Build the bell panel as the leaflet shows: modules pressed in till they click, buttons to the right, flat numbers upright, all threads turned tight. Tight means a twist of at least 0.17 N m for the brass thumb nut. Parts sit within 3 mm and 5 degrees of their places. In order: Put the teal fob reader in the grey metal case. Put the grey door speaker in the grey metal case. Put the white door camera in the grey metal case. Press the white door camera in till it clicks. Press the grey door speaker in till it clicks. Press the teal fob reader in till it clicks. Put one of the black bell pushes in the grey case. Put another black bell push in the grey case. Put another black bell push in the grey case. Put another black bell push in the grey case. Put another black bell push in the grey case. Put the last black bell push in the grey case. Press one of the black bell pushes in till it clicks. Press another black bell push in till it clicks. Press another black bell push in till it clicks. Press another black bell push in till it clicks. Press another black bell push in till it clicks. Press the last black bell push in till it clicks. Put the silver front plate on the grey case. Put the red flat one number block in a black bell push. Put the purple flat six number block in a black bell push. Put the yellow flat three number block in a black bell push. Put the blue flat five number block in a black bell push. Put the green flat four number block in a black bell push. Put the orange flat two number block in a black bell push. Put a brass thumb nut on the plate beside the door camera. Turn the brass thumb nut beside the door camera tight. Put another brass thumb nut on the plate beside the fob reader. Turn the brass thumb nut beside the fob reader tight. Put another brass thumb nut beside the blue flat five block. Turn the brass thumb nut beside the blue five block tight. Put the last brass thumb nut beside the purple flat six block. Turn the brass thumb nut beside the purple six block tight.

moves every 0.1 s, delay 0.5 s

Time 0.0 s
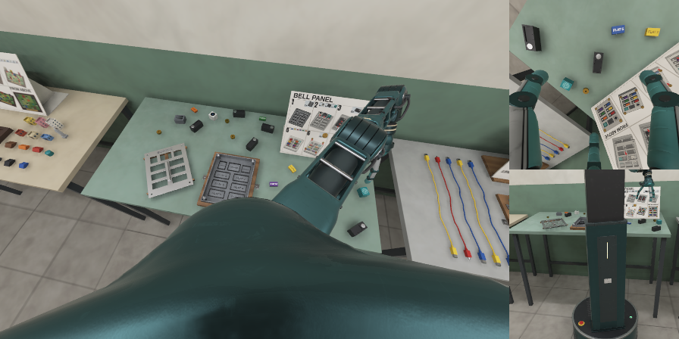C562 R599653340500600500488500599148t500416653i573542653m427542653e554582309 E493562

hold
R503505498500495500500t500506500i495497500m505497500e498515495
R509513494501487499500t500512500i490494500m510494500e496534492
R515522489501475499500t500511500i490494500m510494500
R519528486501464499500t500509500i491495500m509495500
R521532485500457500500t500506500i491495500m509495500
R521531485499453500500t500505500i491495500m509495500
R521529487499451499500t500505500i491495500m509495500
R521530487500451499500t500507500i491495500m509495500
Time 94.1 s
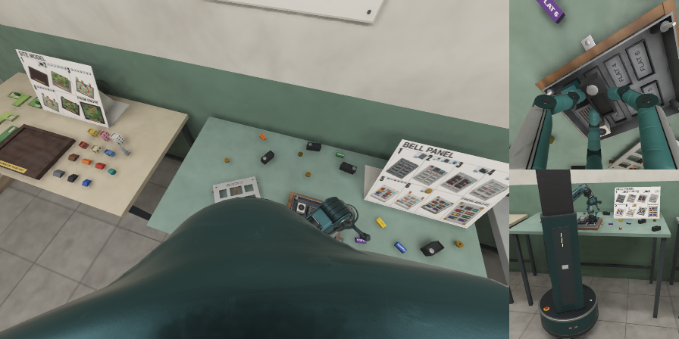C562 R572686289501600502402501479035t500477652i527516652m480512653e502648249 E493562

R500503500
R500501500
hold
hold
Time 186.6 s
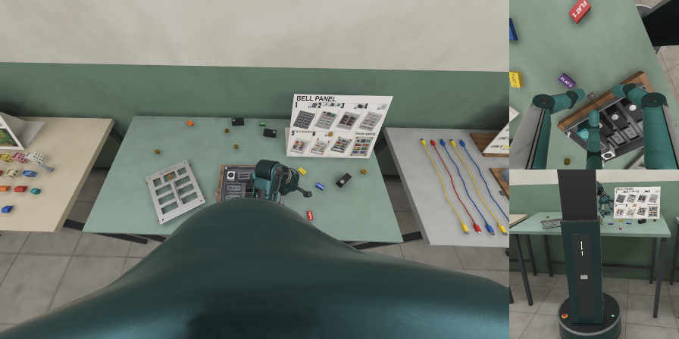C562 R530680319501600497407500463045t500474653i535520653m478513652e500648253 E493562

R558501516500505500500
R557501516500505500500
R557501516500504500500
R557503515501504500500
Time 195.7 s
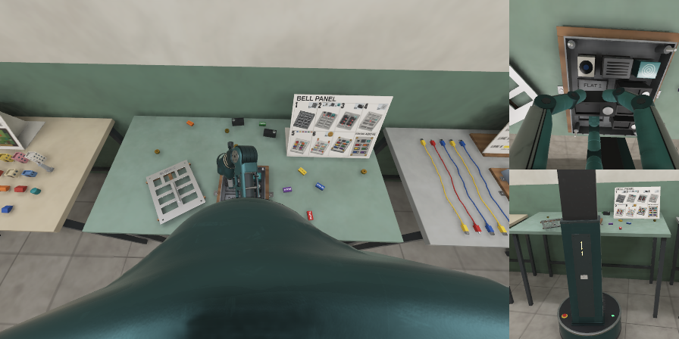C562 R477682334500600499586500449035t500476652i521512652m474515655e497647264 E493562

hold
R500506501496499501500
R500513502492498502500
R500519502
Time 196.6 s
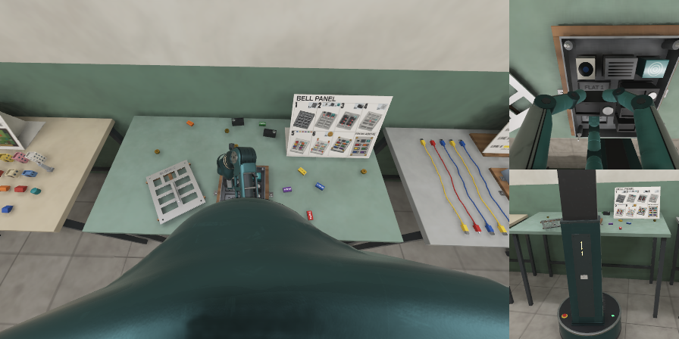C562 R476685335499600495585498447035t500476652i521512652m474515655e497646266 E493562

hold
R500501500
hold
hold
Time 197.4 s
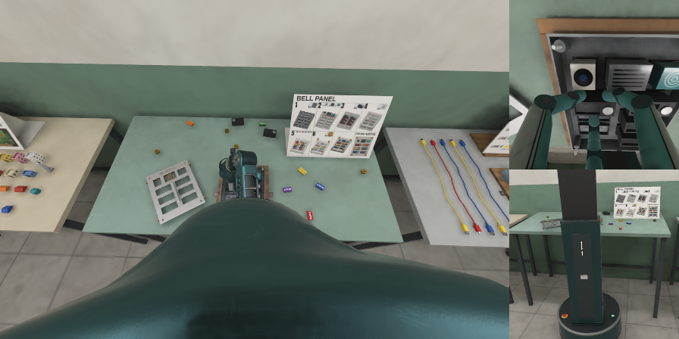C562 R476694335498600492585498448035t500476652i520512651m474515655e497646265 E493562

Rt500499500i507504503m494504500
Rt500502500m502499500
Rt500503500i506504501m505497501
Ri506503499m505497500
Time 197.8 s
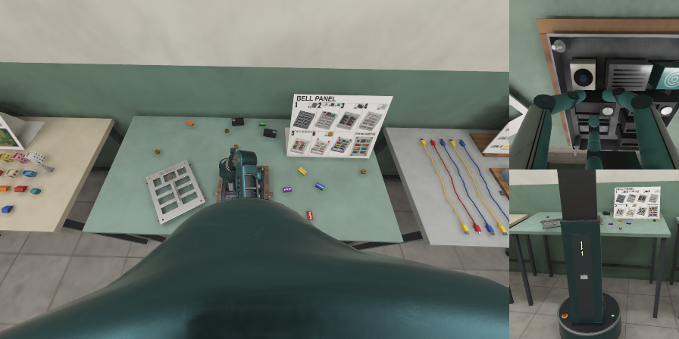C562 R476694335498600493585498448039t500475652i521512652m470517656e497646265 E493562

Rt500503500i505503499
Rt500503500i504503499m502499500
Rt500504500
Ri503502501
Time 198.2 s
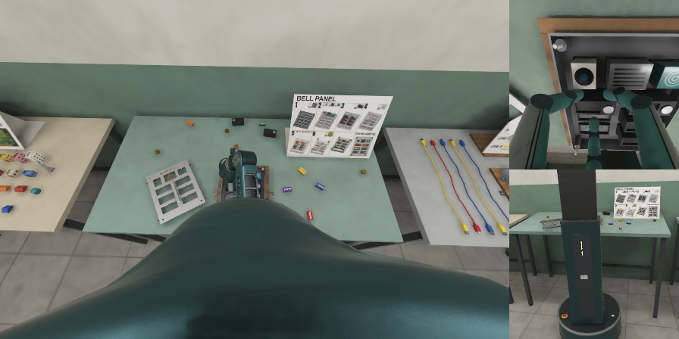C562 R476694335498600493585498448048t500473652i522513654m463522655e497646265 E493562

Rt500503499i502501503
Rt500502498i500500503
R500499501t500501498i498499503
R500497501t500499498
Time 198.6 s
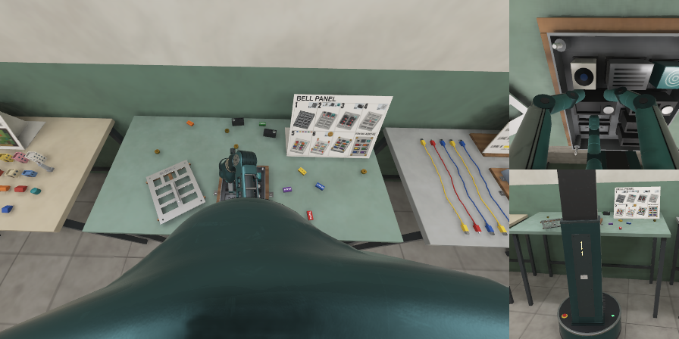C562 R476694335498600493585498448044t500475653i523513651m467519656e497646265 E493562

R500491501t500497500
R499484502500500500500t500498501i500500499
R495477507501503500500
R490474514501507499500t500500501i501500498m499500499
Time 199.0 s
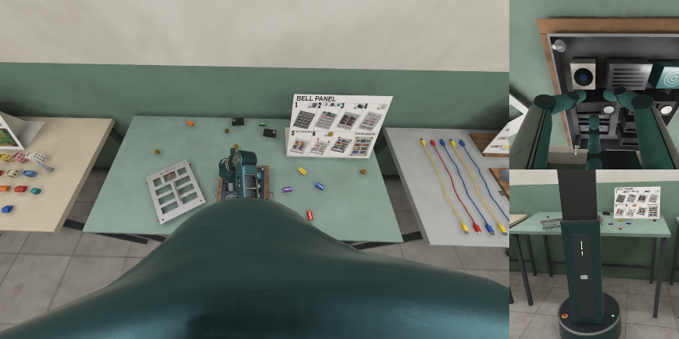C562 R476694335498600493585498447042t500476652i522513653m467519656e497646265 E493562

R481480528502511499500m499501498
R473489540502514498500
R469497546502516498500m498501498
R469502547503516499500
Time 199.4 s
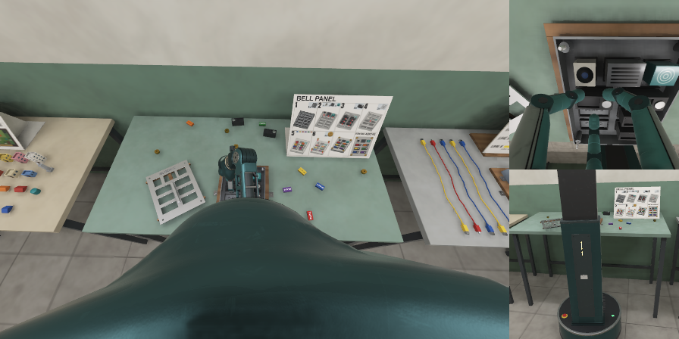C562 R476689335498600493585498447042t500474652i521512654m467519656e497646266 E493562

R470504545503514499500
R473504541503512499500
R479503532503508500500
R486503522503505500500
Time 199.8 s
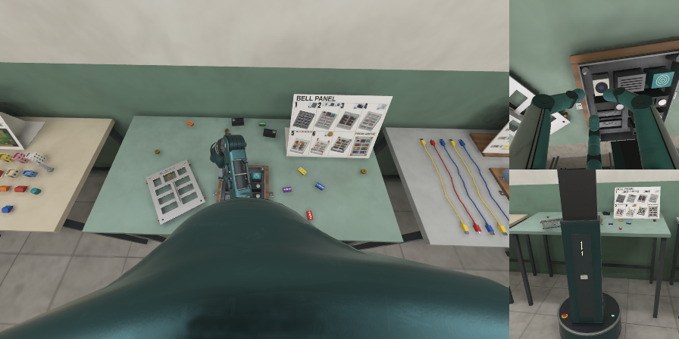C562 R467682348499600495575498434043t500474652i522512652m466519654e493643275 E493562

R493502511
hold
hold
hold
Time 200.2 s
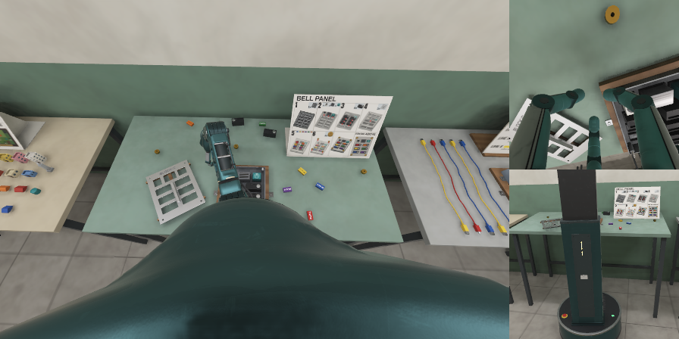C562 R455683366500600498561498421044t500474652i522513652m465520653e486636289 E493562

hold
B494500496
B483500490
B470500483
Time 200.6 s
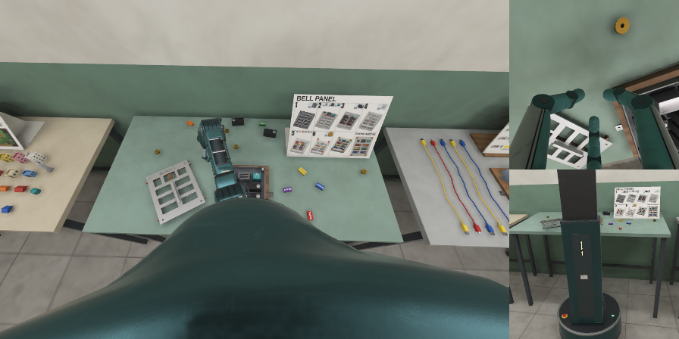C562 R453684370500600500559500419044t500474652i522513652m465520653e483633294 E493562

B459501477
R502496495 B449501470
B441502466
B436502463
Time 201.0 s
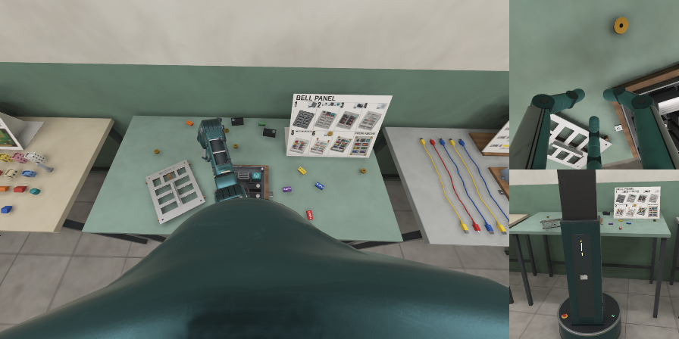C562 R453684370500600500559500419044t500474652i522513652m465520653e483633293 E493562

B433502461
B432503461
R500500500 B433503461
B437502465
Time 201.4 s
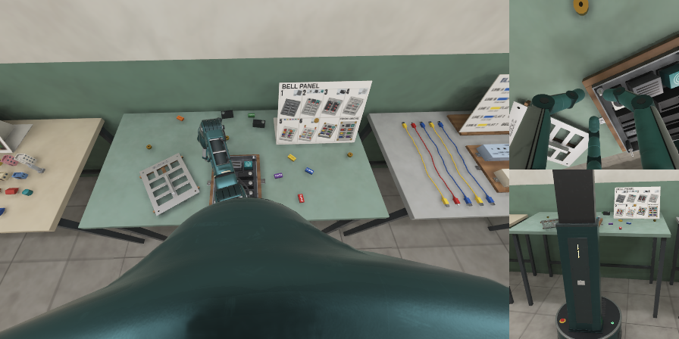C562 R453684370500600500559500419044t500474652i522513652m465520653e482633296 E493562

B443502470
B452501473
B462501479
R498502502 B474501486
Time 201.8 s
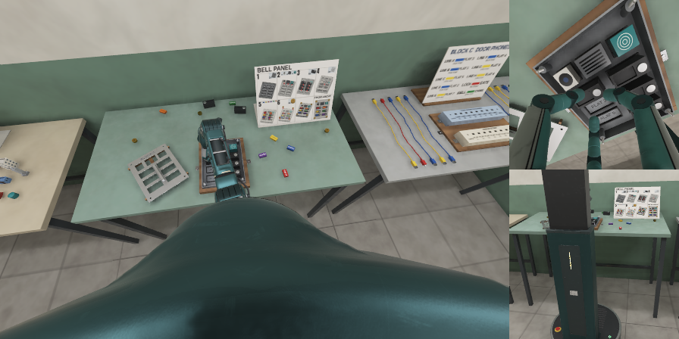C562 R453684370500600500559500419044t500474652i522513652m465520653e482633296 E493562

B486500492
B499500498
R499502503 B510500500
B521500500
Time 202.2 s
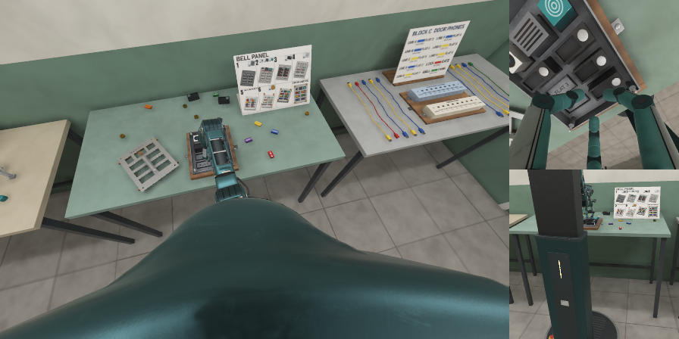C562 R453684371500600501559501419044t500474652i522513652m465520653e483633297 E493562

B531500499
B540500499
B548500499
B556500500
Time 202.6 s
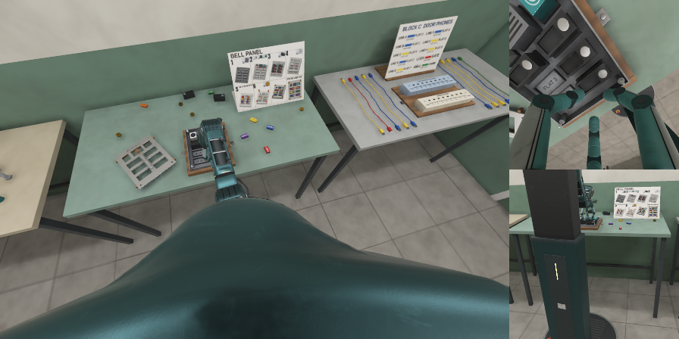C562 R453684371500600501559501419044t500474652i522513652m465520653e483633294 E493562

B563500500
B567500500
B570500500
B572500500
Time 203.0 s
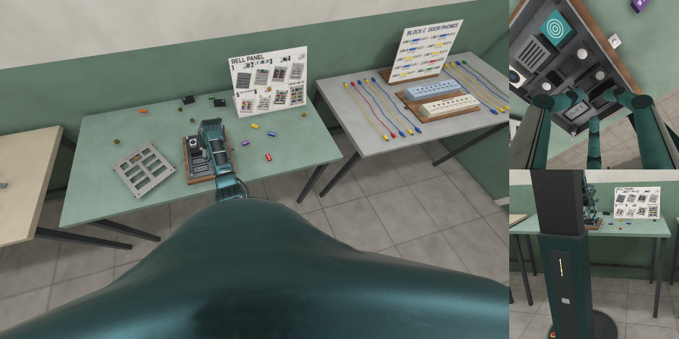C562 R453684371500600501559500419044t500474652i522513652m465520653e484633292 E493562

B572500500
B570500500
B567500501
B563500501
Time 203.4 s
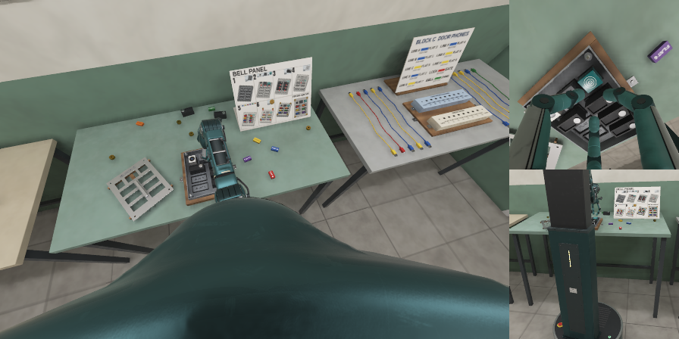C562 R453684370500600500559500419044t500474652i522513652m465520653e484633290 E493562

B557500501
B549500500
B541500500
B532500500
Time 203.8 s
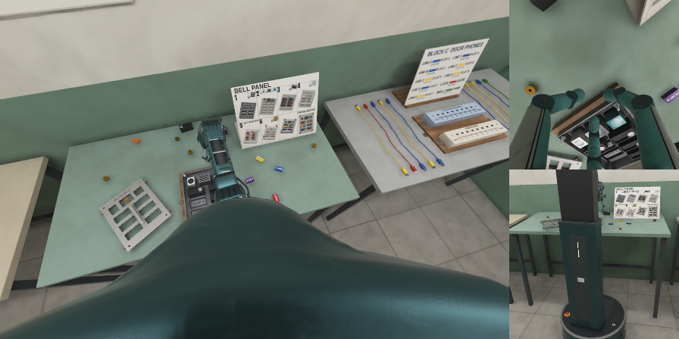C562 R453684370500600500559500419044t500474652i522513652m465520653e484633290 E493562

B522500500
B511500500
hold
hold
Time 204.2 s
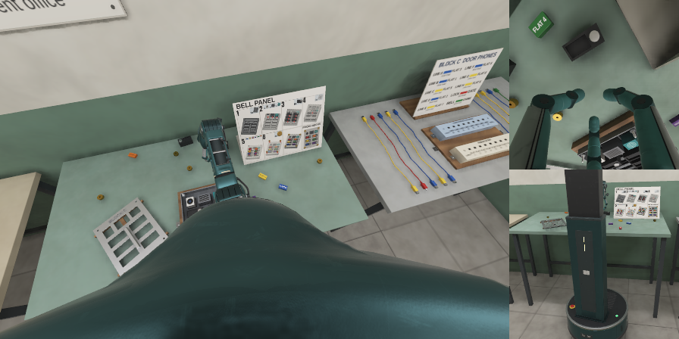C562 R453684370500600500559500419044t500474652i522513652m465520653e484633290 E493562

hold
hold
hold
hold
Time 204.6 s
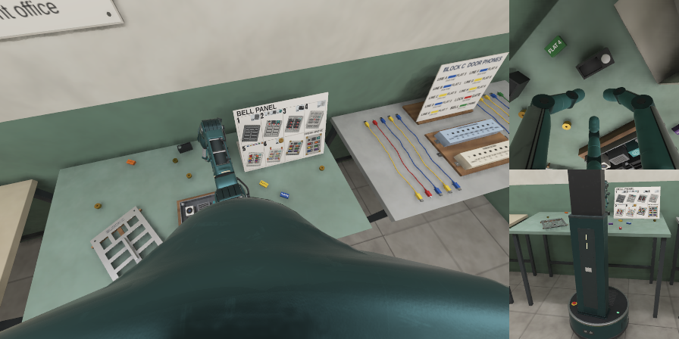C562 R453684370500600500559500419044t500474652i522513652m465520653e483633292 E493562

hold
hold
R498500507
R495501517
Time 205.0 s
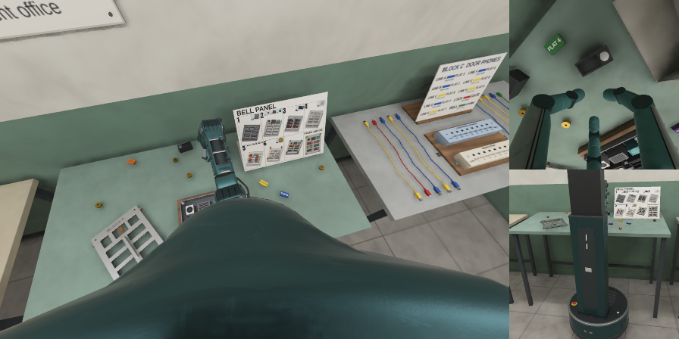C562 R453684371500600500559500419044t500474652i522513652m465520653e483633294 E493562

R492504526
R491508529
R494511521
R498512510
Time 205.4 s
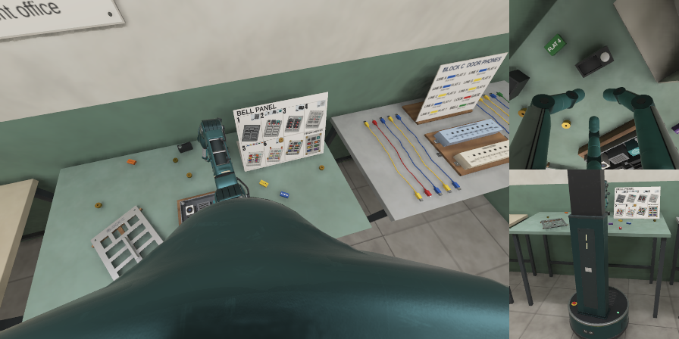C562 R453684371500600500559500419044t500474652i522513652m465520653e483633294 E493562

R500509502
hold
hold
hold
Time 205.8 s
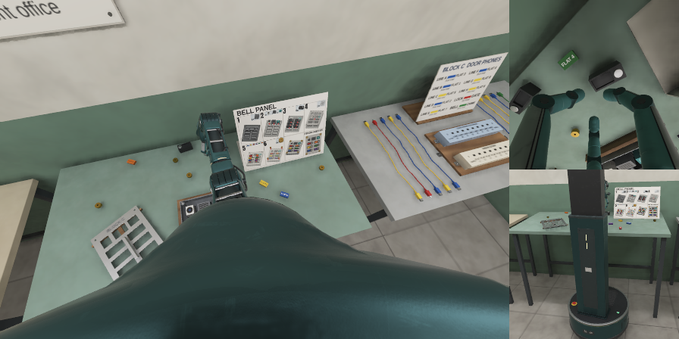C562 R450686381500600500559500419044t500474652i522513652m465520653e480625302 E493562

hold
Rt500514500i513507500m511494501
Ri520512504m508495503
Ri520512503m509495502
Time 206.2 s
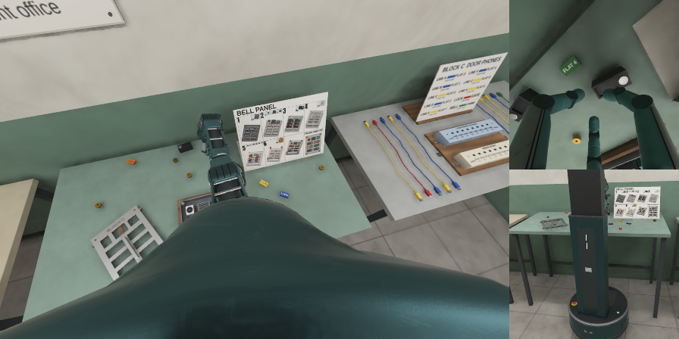C562 R449689382500600500559500419044t500474652i522513652m465520653e479622306 E493562

Rt500503500i520512501m511494500
Ri521512499m513493498
Ri520512497m513492497
Ri516509498m509495498
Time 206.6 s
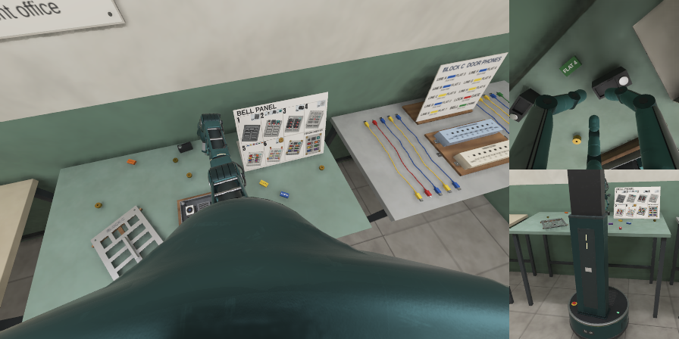C562 R449689382500600500559500419041t500482653i528516653m469518654e480622305 E493562

Ri512507498
hold
hold
hold
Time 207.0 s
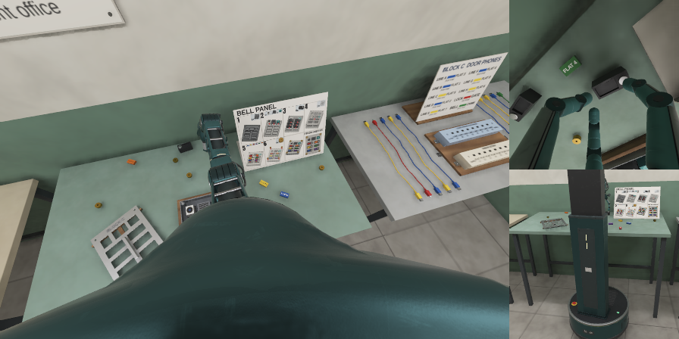C562 R449689382500600500559500419047t500488653i554531655m482510654e480622305 E493562

R499506499
R498512498
R498516498
R499515499
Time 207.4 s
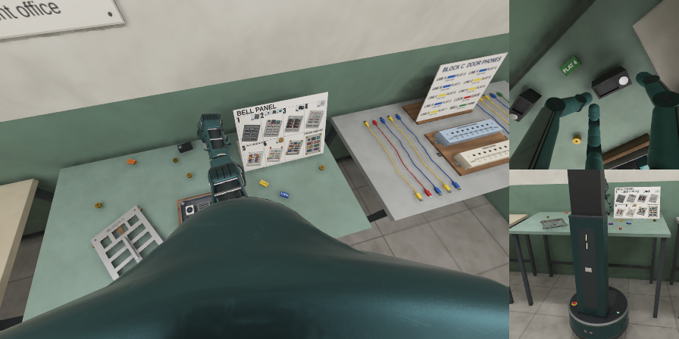C562 R449689382500600500559500419053t500488653i569540653m489506653e480622305 E493562

R501512500
R502508501
R502504500500501500500
R501501500
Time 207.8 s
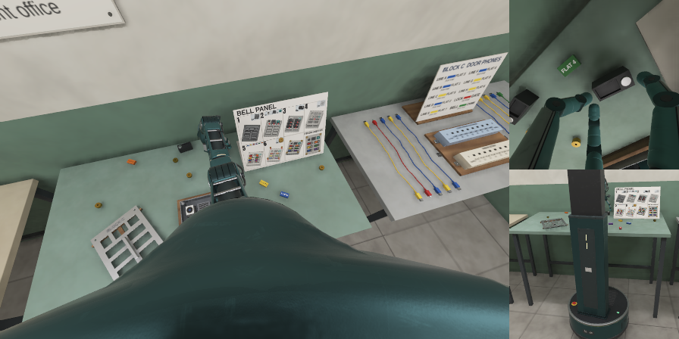C562 R449693381500600500559500419053t500488653i569540653m489506653e479622306 E493562

hold
R500500500
hold
hold
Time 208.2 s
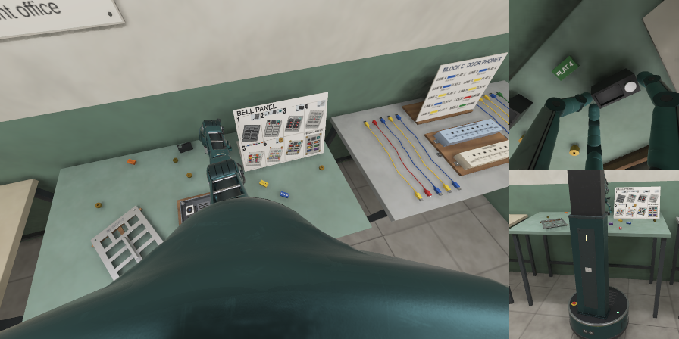C562 R449697382500600500559500419054t500488653i569540653m489506653e479620307 E493562

Ri494497500
hold
Ri494497500
Ri493496500m501499500
Rt500501499i491495500
Ri490494501m502499500
Rt500502498i486492501m503498499
Ri482490502
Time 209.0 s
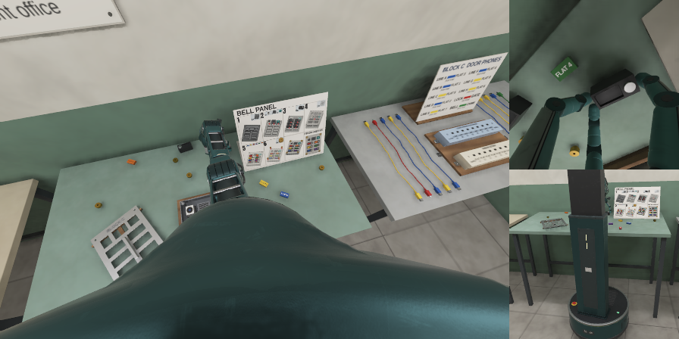C562 R449697382500600500558500419051t500488653i566538653m489506653e479620307 E493562

Rt500503499m504498498
hold
hold
R500489500499499500500
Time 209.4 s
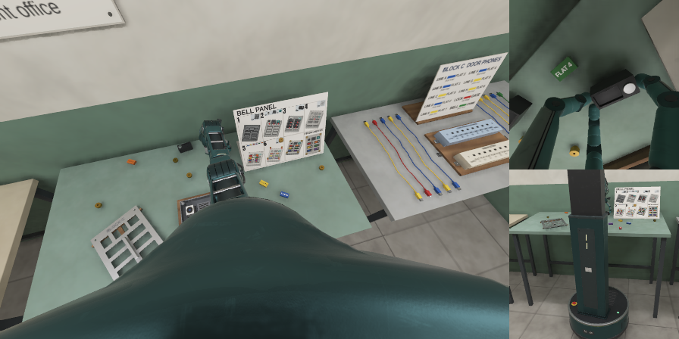C562 R449697382500600500558500419050t500487653i564537651m489506653e479620307 E493562

R500477500499498500500
R500464498500493500500
R500458492500486500500
R497462480500473499500
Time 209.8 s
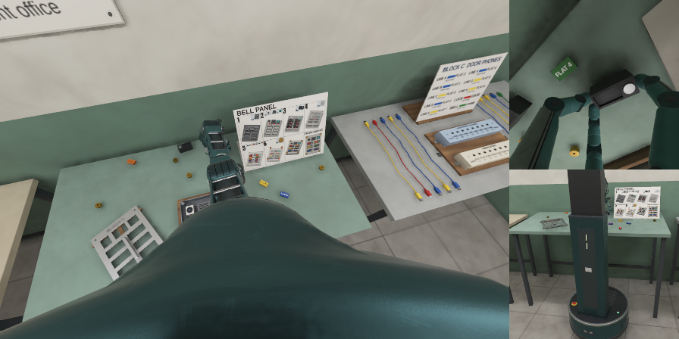C562 R449697381500600500558500419049t500487652i564537651m489506653e479620307 E493562

R495474467500461498500
R493485460501453497500
R493492459501451497500
R493498460503451497500
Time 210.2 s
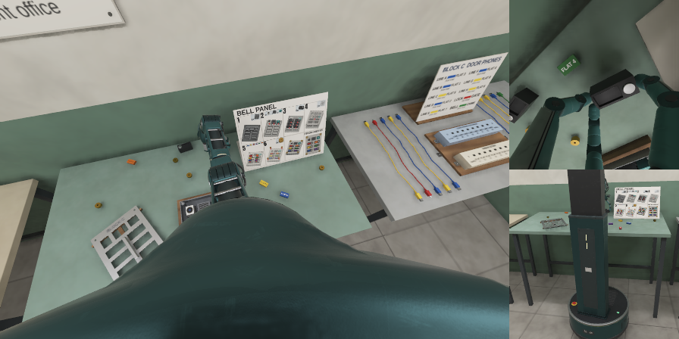C562 R449689381500600500562500421049t500487652i564537651m489506653e480623305 E493562

R494502462505451496500
R495507466508451495500
R495510470511451495500
R495511476514452495500
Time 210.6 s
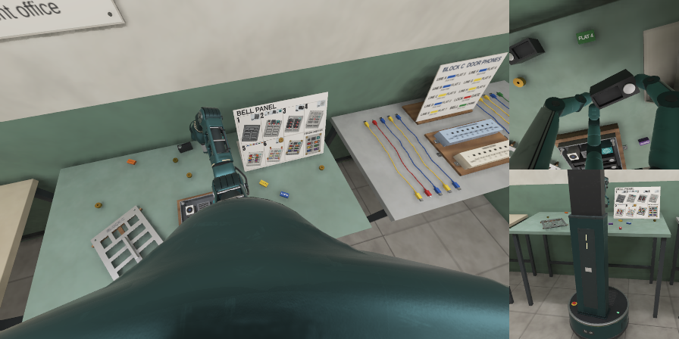C562 R448677370503600502591498460049t500487652i564537651m489506653e482628299 E493562

R494511481516454495500
R493509487518456495500
R492507491520458494500
R490505493521458493500
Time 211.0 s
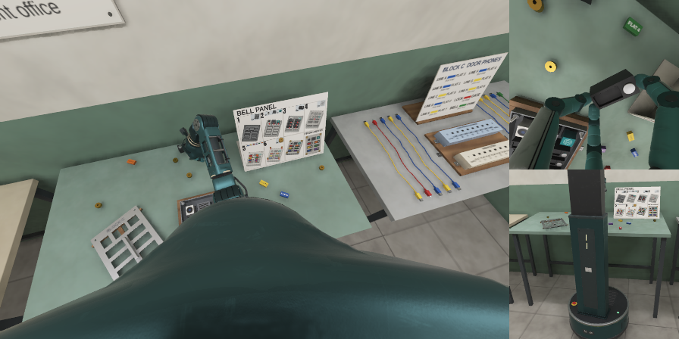C562 R445677355504599513596492527049t500487652i564537651m489506653e482634291 E493562

R490503493521458492500
R491501492520458491500
R492500490519458489500
R493499487517457487500
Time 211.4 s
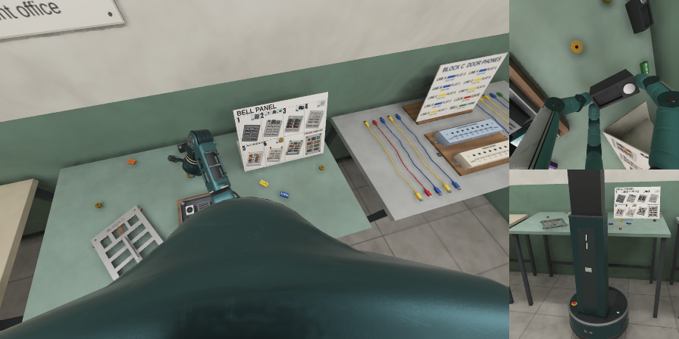C562 R443682347495593537559473576049t500487652i564537651m489506653e483639281 E493562

R493498485515457485500
R495498482513457484500
R497499480512457482500
R499498478510458481500
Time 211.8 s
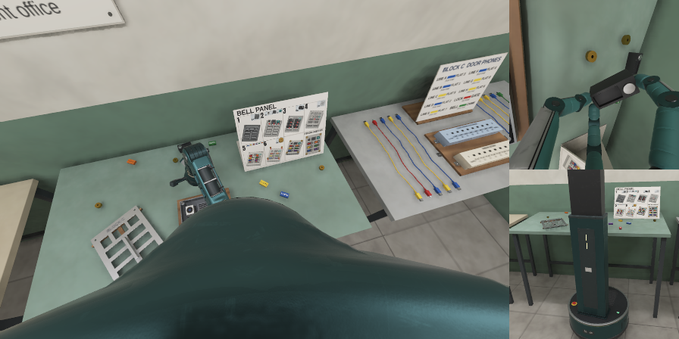C562 R439683345476580554504445583049t500487652i564537651m489506653e484643272 E493562

R500497476508458480500
R502496474506458479500
R504495473505458478500
R505494471503459477500
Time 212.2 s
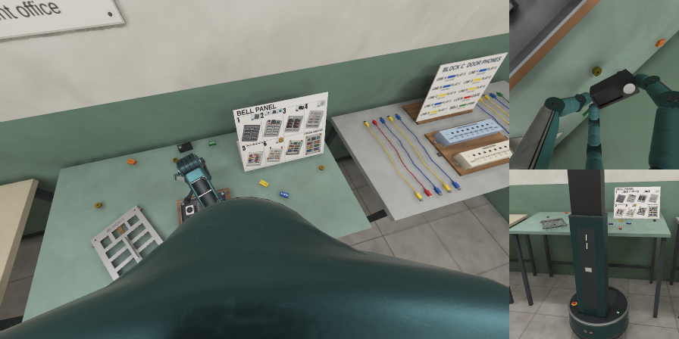C562 R436682339458575551447434553049t500487652i564537651m489506653e486645266 E493562

R506494470502459477500
R507495467500459477500
R506495465499458478500
R502495464500456480500
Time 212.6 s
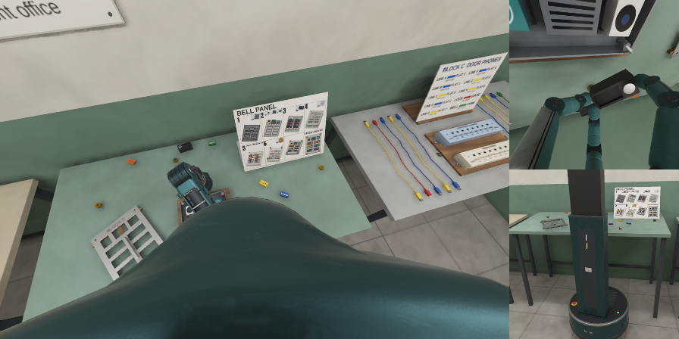C562 R436681328455583534413452501049t500487652i564537651m489506653e486646261 E493562

R498495465500454482500
R493496465501453486500
R489497465501452489500
R488500464500451493500
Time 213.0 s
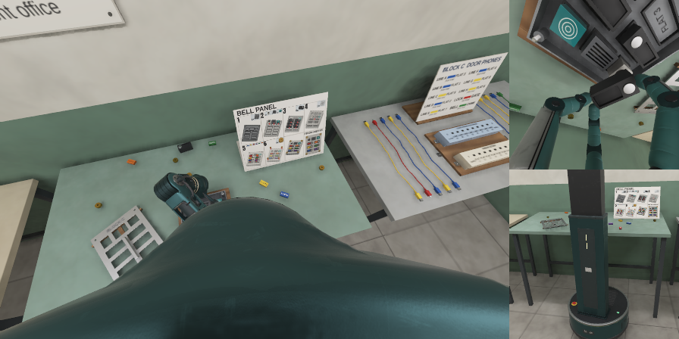C562 R439679315470595514417481447049t500487652i564537651m489506653e486647258 E493562

R489503464499450495500
R492507465498452498500
R494510469498455499500
R496512477499461500500
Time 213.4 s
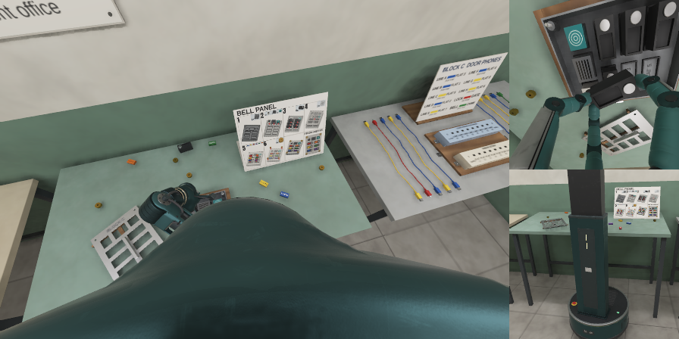C562 R438677300492600502464499407049t500487652i564537651m489506653e488648253 E493562

R498513486500469501500
R499509494500482502500
hold
hold
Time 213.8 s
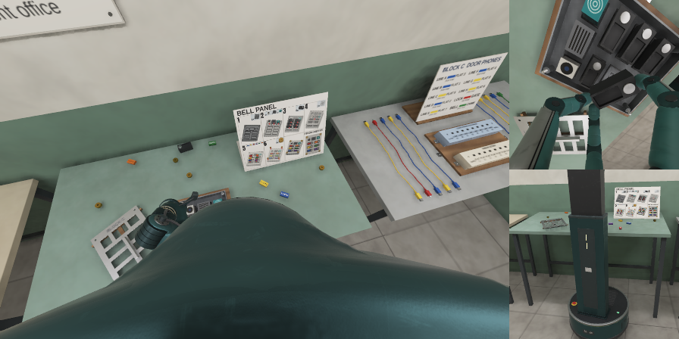C562 R434678285500600500533500406049t500487652i564537651m489506653e496648248 E493562

hold
R500500500500500500500
hold
hold
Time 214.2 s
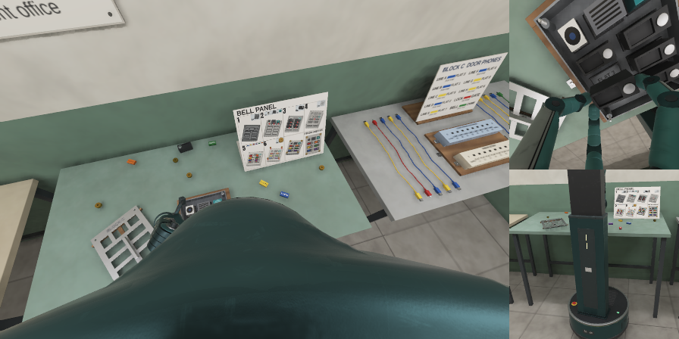C562 R433683279501600500571500429049t500487652i564537651m489506653e503648245 E493562

R501510500499500501500
R502520501498500503500
R502523501498500502500
R501519500
R500514500
R500510500
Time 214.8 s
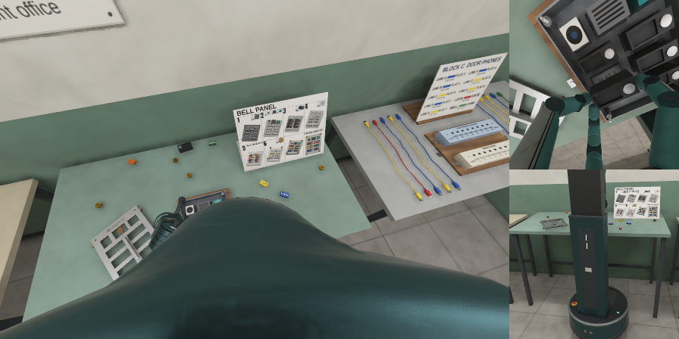C562 R433683279500600500571500430049t500487652i564537651m489506653e503648245 E493562

hold
R500501500
hold
hold
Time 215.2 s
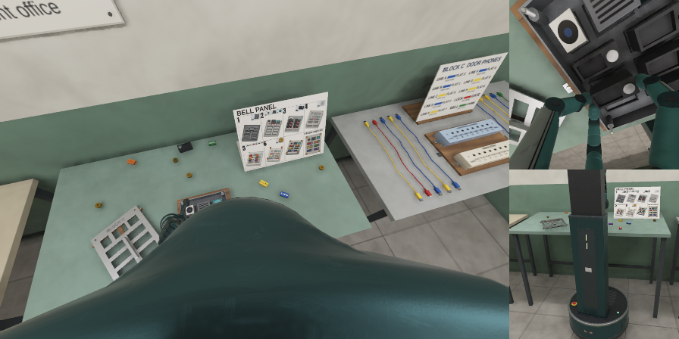C562 R433691279498600498571500430049t500487652i564537651m489506653e507648243 E493562

hold
Rt500496500i504502501m501500500
Rt500495500i503502502
Rt500494500
Rt500498500i504502500
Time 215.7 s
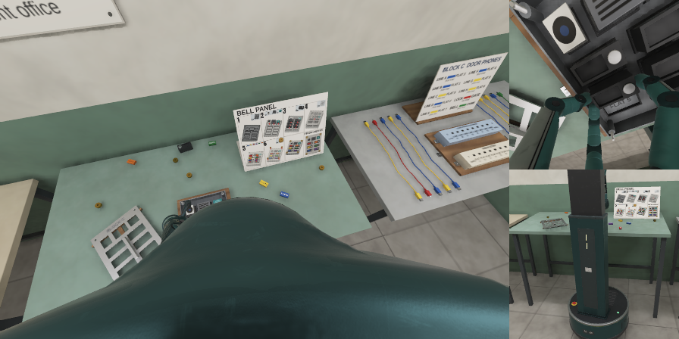C562 R433693279498600498571500430049t500487652i564537651m489506653e507648243 E493562

Rt500502500i502501499m500500499
hold
Rt500503500
hold
Rm501500500
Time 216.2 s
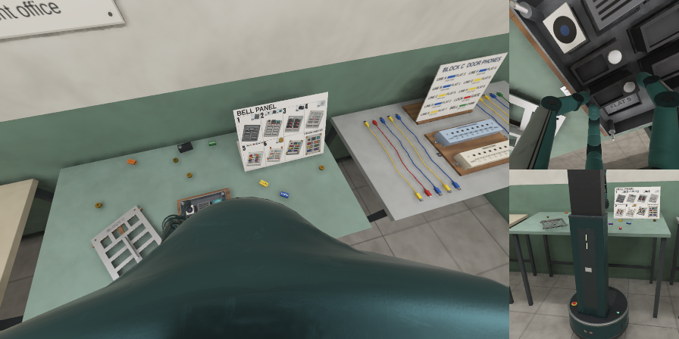C562 R433693279497600498571500430055t500483652i567539653m489506653e507648243 E493562

Rm501500501
hold
Rm501499501
hold
